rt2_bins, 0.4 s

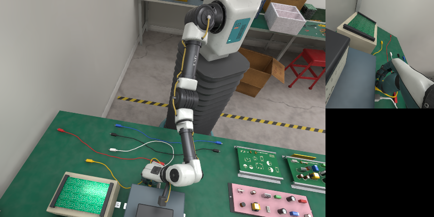R 398 -559 73, 3 -9 -100, -81 -59 3, 3, tips 15 38 124, 24 56 125, 6 56 125, -10 40 66, -22 40 59. Base. Camera 588 -650 870, -53 32 -78, 42 90 8

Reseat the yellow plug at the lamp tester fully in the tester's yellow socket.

0 116 134 130 128 128 130 180 128 118 128 128 138 128 128 137 128 128 128 128 129 127 129 128 128 128
